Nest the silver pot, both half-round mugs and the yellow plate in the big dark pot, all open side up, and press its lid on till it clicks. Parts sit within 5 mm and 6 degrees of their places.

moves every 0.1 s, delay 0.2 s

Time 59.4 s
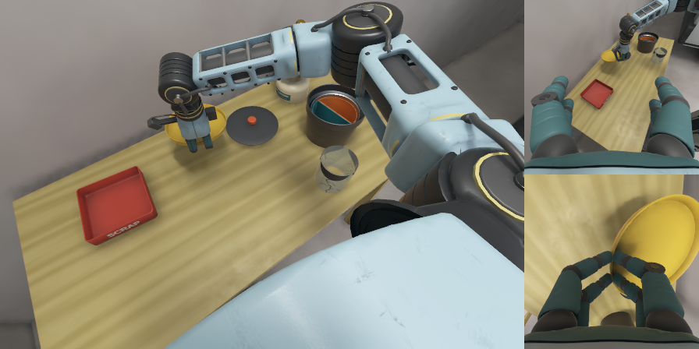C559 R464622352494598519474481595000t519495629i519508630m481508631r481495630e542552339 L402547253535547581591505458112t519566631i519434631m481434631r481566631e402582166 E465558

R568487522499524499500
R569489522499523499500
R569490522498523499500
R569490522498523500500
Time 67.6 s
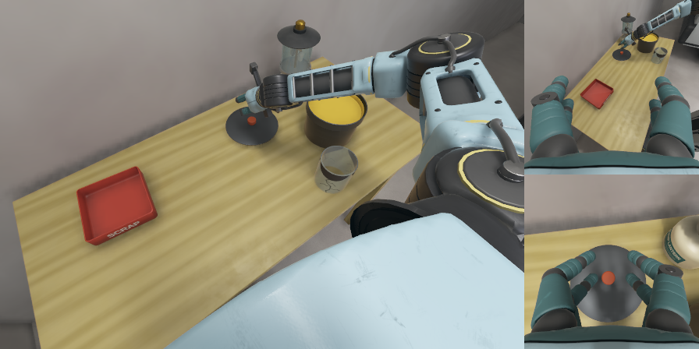C559 R492635401469570564589498546041t519471631i519529631m481529631r481471631e571560334 L402547253535547581591505458112t519566631i519434631m481434631r481566631e402582166 E465558

hold
hold
hold
hold
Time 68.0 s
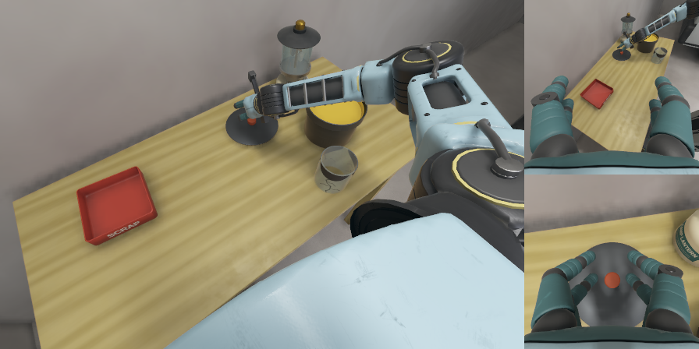C559 R491640401468570564589500545041t519471631i519529631m481529631r481471631e568564335 L402547253535547581591505458112t519566631i519434631m481434631r481566631e402582166 E465558

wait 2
R500505500
R500510500
R500514500e491504502
R501515500
R501514499
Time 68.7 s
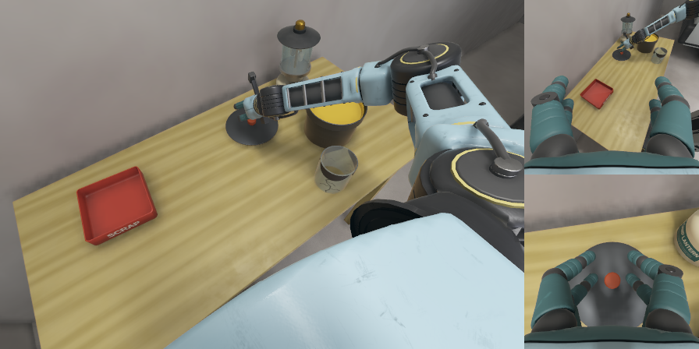C559 R490641401468570564589500545041t519471631i519529631m481529631r481471631e567564335 L402547253535547581591505458112t519566631i519434631m481434631r481566631e402582166 E465558

R501514499
R501510499
hold
hold
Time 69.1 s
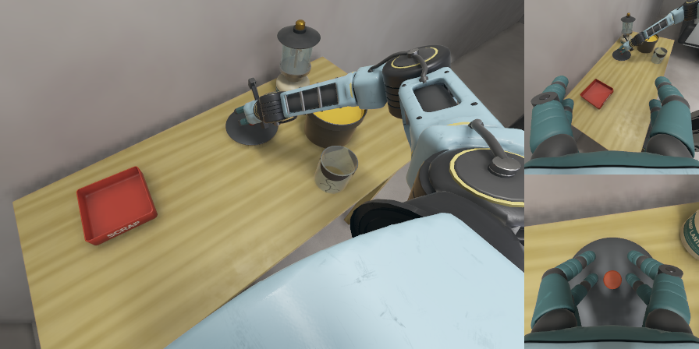C559 R491646401468570564589500545041t519471631i519529631m481529631r481471631e565566335 L402547253535547581591505458112t519566631i519434631m481434631r481566631e402582166 E465558

Rt500506500i500494500m500494500r500506500
Rt500502499i500496499m500496499r500504499
Rt500511497i500483495m500483496r500517496
Rt500505500i500495500m500495500r500505500
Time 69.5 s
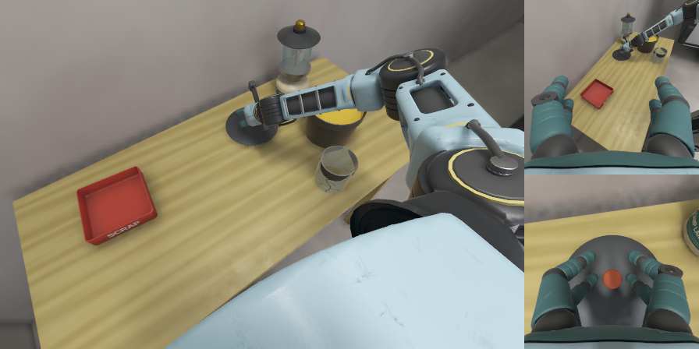C559 R491648401468570564589500545039t519472631i519528631m481528631r481472631e564567335 L402547253535547581591505458112t519566631i519434631m481434631r481566631e402582166 E465558

Rt500503501i500497501m500497501r500503501
Rt500501502i500500502m500503501r500497501
Rt500504499i500494498m500493498r500508498
Rt500513495i500480492m500479492r500521492
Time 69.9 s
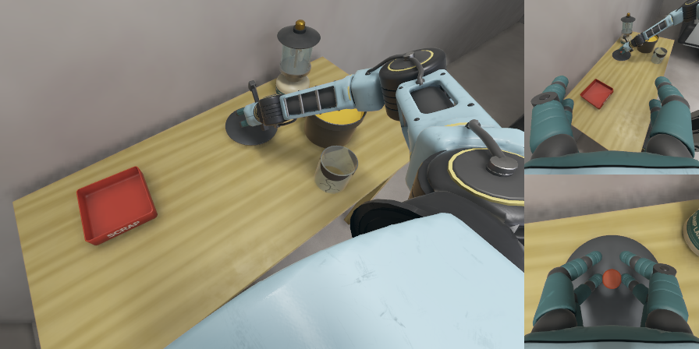C559 R491648401468570564589500545024t519479631i519519631m481521631r481479631e564567335 L402547253535547581591505458112t519566631i519434631m481434631r481566631e402582166 E465558

Rt500518491i500472485m500469485r500531485
Rt500512494i500481490m500474488r500526488
R501498499t500491505i500514506m500499501r500501501
R501493499m500498501
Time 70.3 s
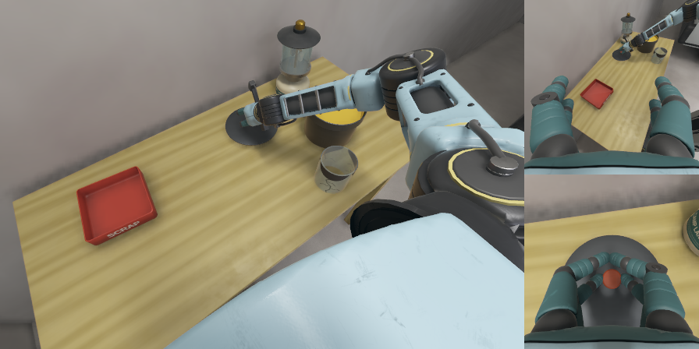C559 R491648401468570564589500545000t519491626i519503624m481519630r481481630e564567335 L402547253535547581591505458112t519566631i519434631m481434631r481566631e402582166 E465558

R501486499t500492504
R501475500r500503500
R501466500m500496500r500504500
R501463500r500505499
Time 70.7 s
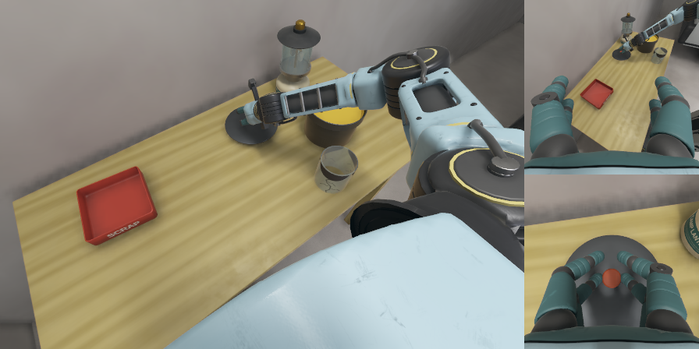C559 R491644401468570564589500545018t519482631i519516631m481520632r481479632e566565335 L402547253535547581591505458112t519566631i519434631m481434631r481566631e402582166 E465558

R501467499m500495499
R500477499r500506498
Rm500494498
Rr500506498
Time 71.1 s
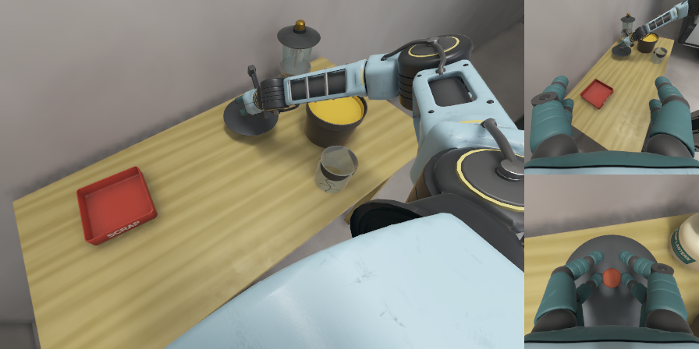C559 R491635401468570564589500545019t519482631i519517631m481520632r481480632e569561335 L402547253535547581591505458112t519566631i519434631m481434631r481566631e402582166 E465558

Rm500493498r500506498
Rr500507498
hold
R502493499m500492497r500508497
R505481499
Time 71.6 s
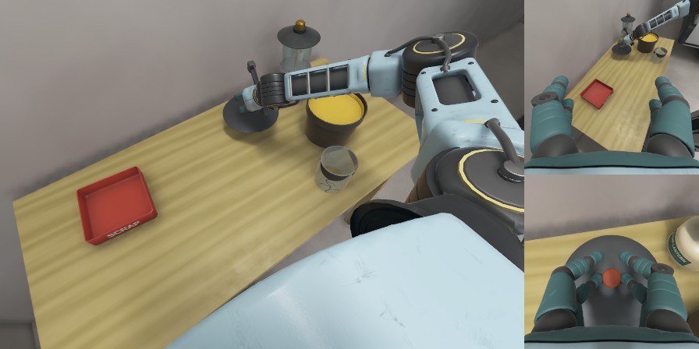C559 R490633401468570564589500545019t519482631i519517631m481520632r481480632e570560335 L402547253535547581591505458112t519566631i519434631m481434631r481566631e402582166 E465558

R512466498
R521454498m500491497r500509497
R532448497
R542448496
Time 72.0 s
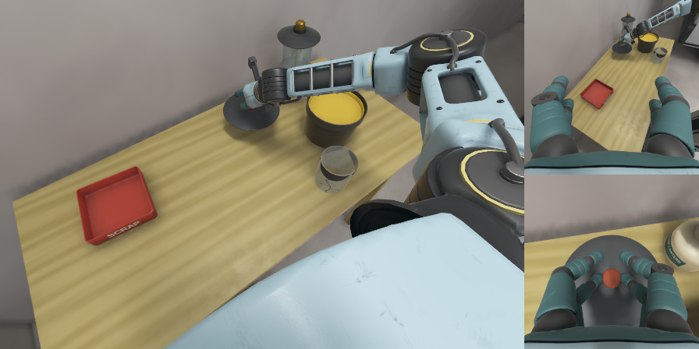C559 R492628401468570564589500545019t519482631i519517631m481520632r481480631e572558334 L402547253535547581591505458112t519566631i519434631m481434631r481566631e402582166 E465558

R552456495r500510497
R560468494m500490497
R566479494
R569488494m500490496r500511496
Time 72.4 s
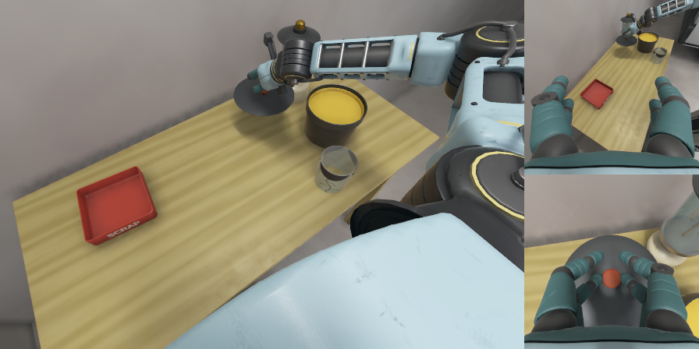C559 R503612401468570564589500545019t519482631i519517631m481520632r481480631e585553328 L402547253535547581591505458112t519566631i519434631m481434631r481566631e402582166 E465558

R571495494m500489496
R572499494
R570502494r500511496e529501456
R566504494m500488496r500512496e523503462
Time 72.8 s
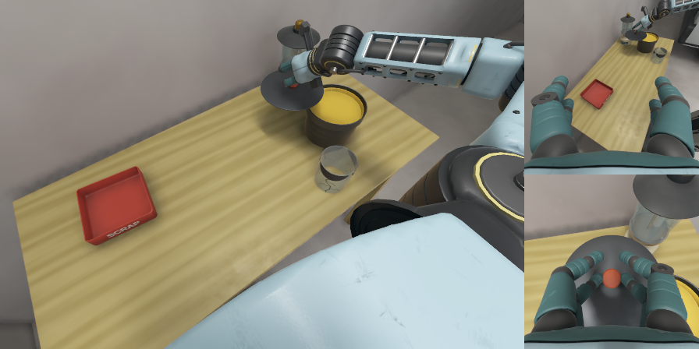C559 R524607399467570564589500545019t519482631i519517631m481520631r481480631e599552315 L402547253535547581591505458112t519566631i519434631m481434631r481566631e402582166 E465558

R558508495e518503467
R549512495
R537515496r500513496
R526517497m500487496
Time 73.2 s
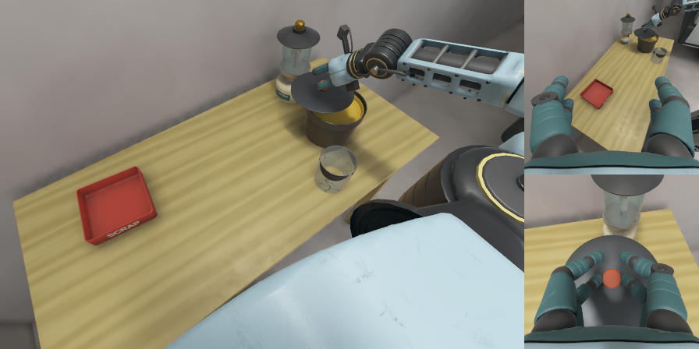C559 R546609398467570564589500545019t519482631i519517631m481520631r481480631e608552303 L402547253535547581591505458112t519566631i519434631m481434631r481566631e401582167 E465558

R515513498
hold
R503503498m500486496r500514496
hold
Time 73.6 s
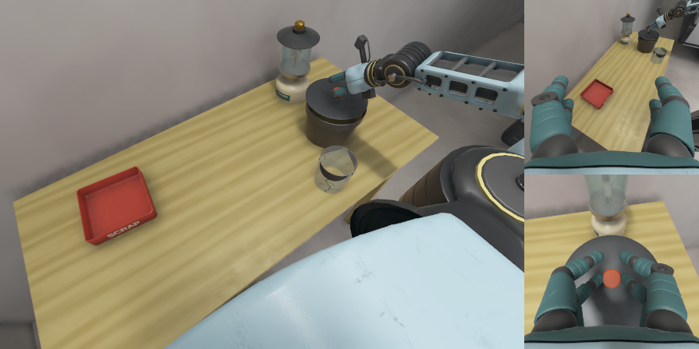C559 R556614397467570564589500545019t519482631i519517631m481520631r481480631e610553299 L402547253535547581591505458112t519566631i519434631m481434631r481566631e402582167 E465558

hold
Rm500485495
R500500499r500515495
R500502499
R501505500500500499500
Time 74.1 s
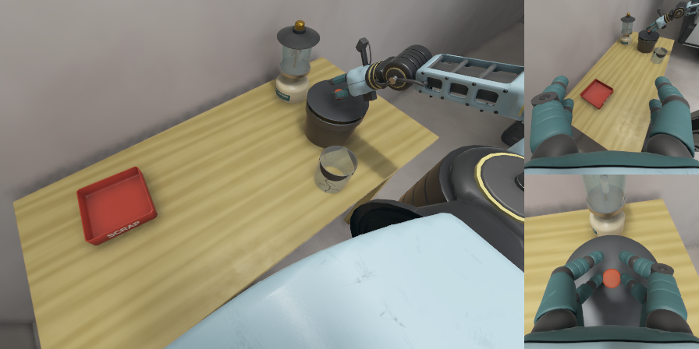C559 R556615397467570564589500545019t519482631i519517631m481519632r481480632e610553298 L402547253535547581591505458112t519566631i519434631m481434631r481566631e402582167 E465558

R501508500r500516495
R501508500m500484494
R500506499
hold
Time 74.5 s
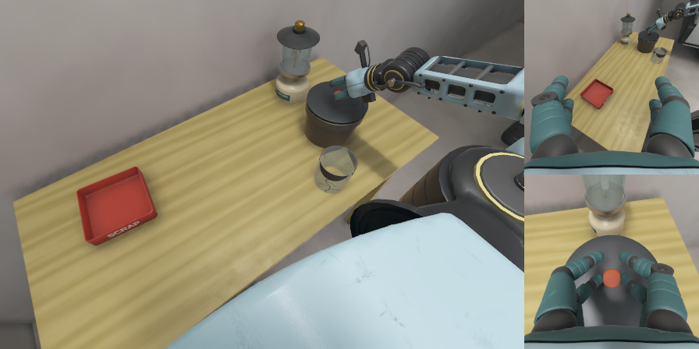C559 R557617397468570564589500545019t519482631i519517631m481519632r481481632e610553299 L402547253535547581591505458112t519566631i519434631m481434631r481566631e402582167 E465558

Rr500517494
Rm500484494
Rm500483494
hold
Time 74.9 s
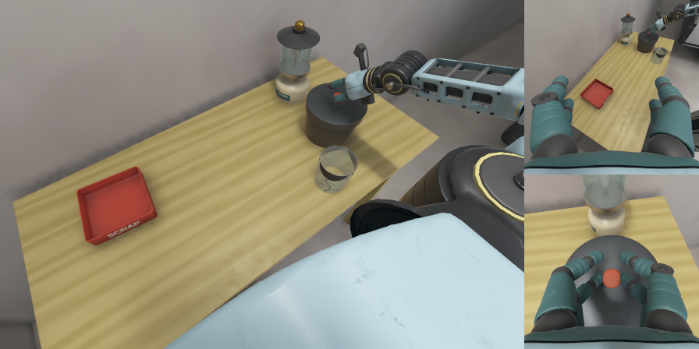C559 R556618397468570564589500545019t519482631i519517631m481519631r481480632e610553300 L402547253535547581591505458112t519566631i519434631m481434631r481566631e402582167 E465558

R501501499r500518493
R501504499
R500508499
R500511499m500482494r500518493
R501513499499500500500r500518493
R501514500m500481493
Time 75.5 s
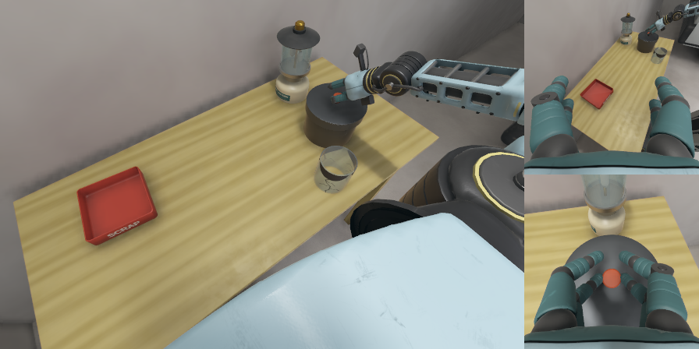C559 R556619398468570564589499545019t519482631i519517631m481520631r481481631e609553301 L402547253535547581591505458112t519566631i519434631m481434631r481566631e402582167 E465558

R501514500
Rm500480493
Rm500479493
Rm500478493r500517494
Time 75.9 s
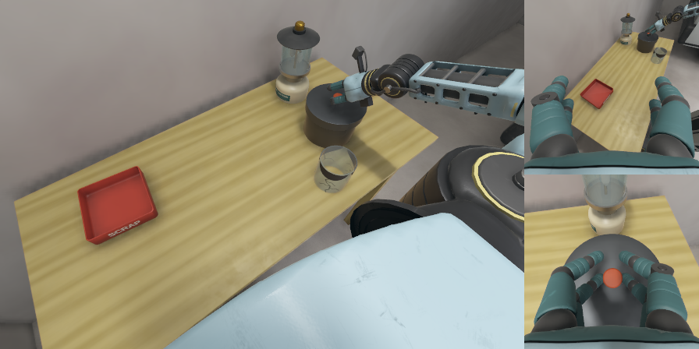C559 R556620398468570564589499545019t519482631i519517631m481521631r481482631e609553302 L402547253535547581591505458112t519566631i519434631m481434631r481566631e402582168 E465558

Rm500477492
hold
Rm500476492
R502506500
R502503500m500475491
R502500501
R502499500t500494500i500507500m500481492r500511495
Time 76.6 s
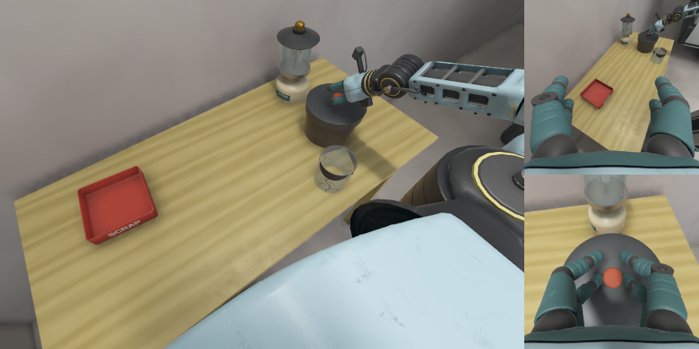C559 R556620398468570564589499545019t519482631i519517631m481521632r481482631e609553302 L402547253535547581591505458112t519566631i519434631m481434631r481566631e402582168 E465558

R501499500t500483500i500517500m500493496r500499498
Rm500496496r500497498
Rm500499497r500495499
Rm500502498r500494499
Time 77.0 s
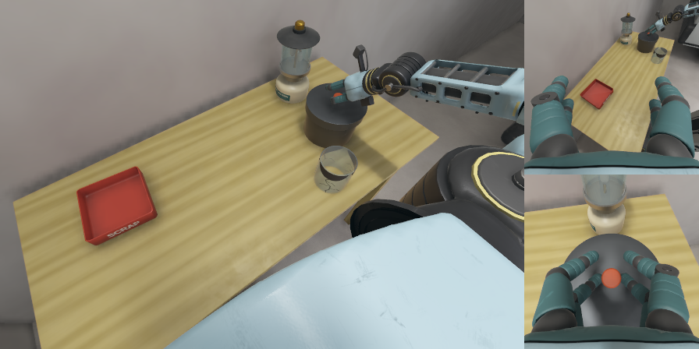C559 R557620397468570563589500545044t519469631i519530631m481520630r481478630e609552300 L402547253535547581591505458112t519566631i519434631m481434631r481566631e401582166 E465558

Rm500505499r500492500
Rm500507500r500491501
Rm500510502
Rm500510502r500495501
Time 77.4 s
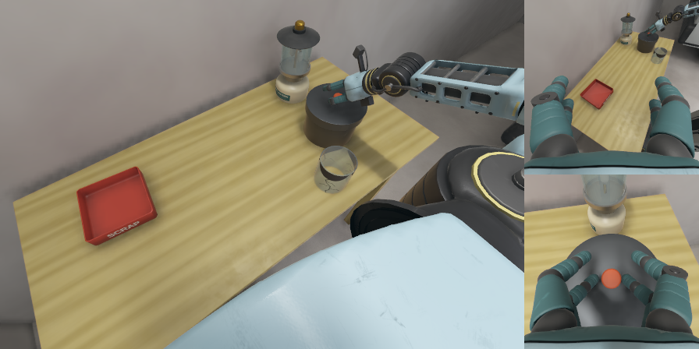C559 R556620397468570563589500545052t519465631i519534631m481524628r481470630e609552300 L402547253535547581591505458112t519566631i519434631m481434631r481566631e402582167 E465558

Rm500508502
hold
hold
R502486496t500501500
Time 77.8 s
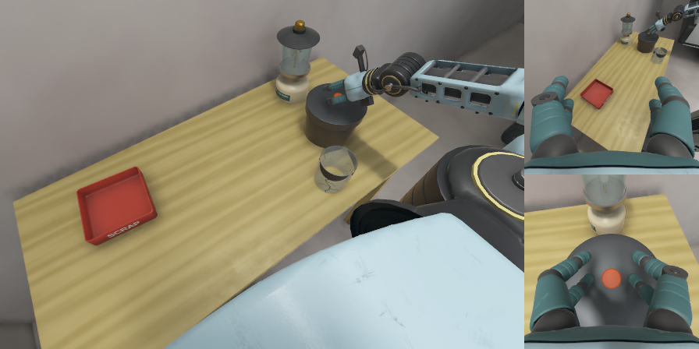C559 R556620397468570563589500545052t519465631i519534631m481533631r481466631e609552300 L402547253535547581591505458112t519566631i519434631m481434631r481566631e402582167 E465558

R504471492t500494500i500506500m500507500r500494500
R507454486t500492500i500509500m500509500r500491500e510502474
R509443482
R510436478
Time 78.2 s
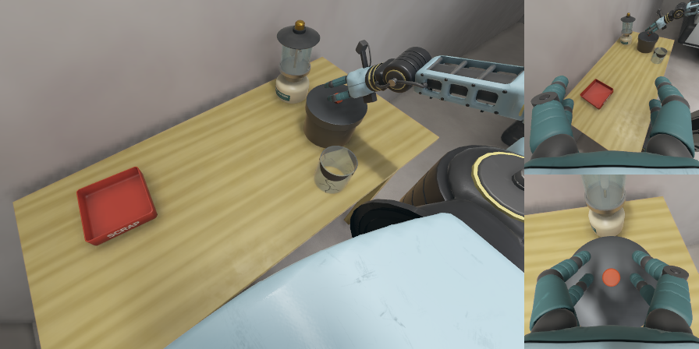C559 R557613395468570564589500545061t519461631i519538631m481538631r481462631e611552296 L402547253535547581591505458112t519566631i519434631m481434631r481566631e402582166 E465558

R511435477r500498500
R510442478
R509452482
R506469488e502502489
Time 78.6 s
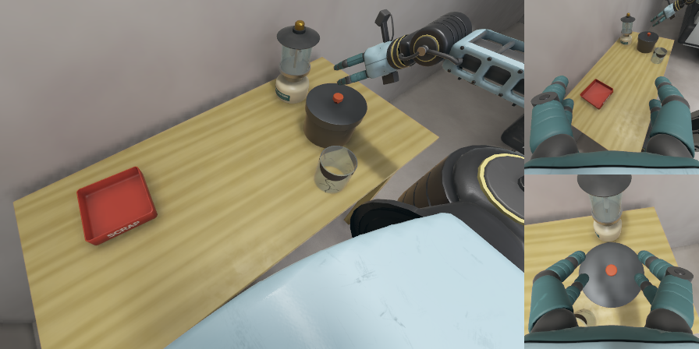C559 R560595390468570564589500545068t519458631i519543631m481542631r481457631e614552289 L402547253535547581591505458112t519566631i519434631m481434631r481566631e401582167 E465558

R503483493e501502494
Re500504498
hold
hold
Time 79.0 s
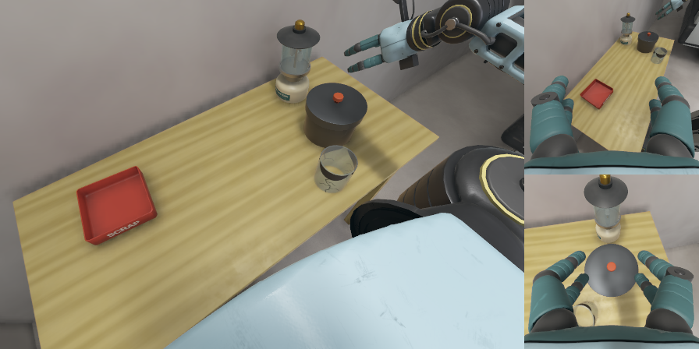C559 R562585386468570564589500545069t519458631i519543631m481543631r481457631e615552284 L402547253535547581591505458112t519566631i519434631m481434631r481566631e401582167 E465558

hold
hold
hold
hold
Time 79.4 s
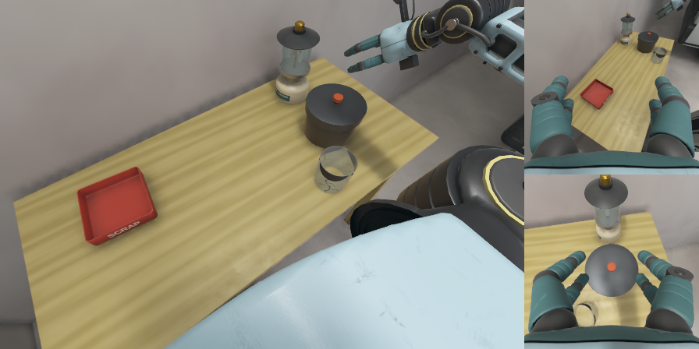C559 R562585386468570563589500545069t519458631i519543631m481543631r481457631e615553283 L402547253535547581591505458112t519566631i519434631m481434631r481566631e402582167 E465558

hold
hold
hold
hold
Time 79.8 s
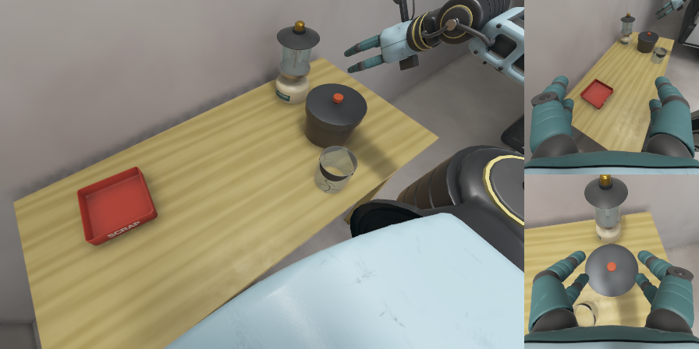C559 R562585386468570563589500545069t519458631i519543631m481543631r481457631e615553283 L402547253535547581591505458112t519566631i519434631m481434631r481566631e402582167 E465558

hold
hold
hold
hold
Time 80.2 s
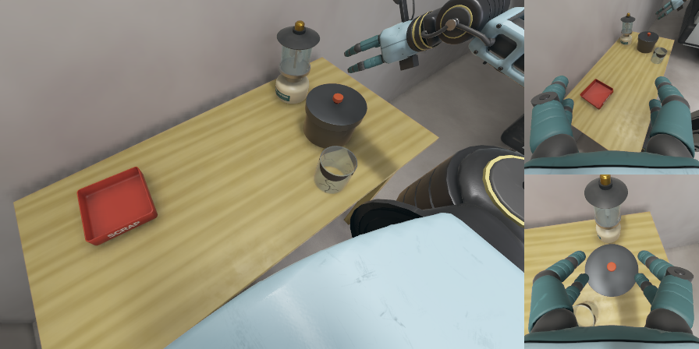C559 R562585386468570563589500545069t519458631i519543631m481543631r481457631e615553283 L402547253535547581591505458112t519566631i519434631m481434631r481566631e402582167 E465558

done
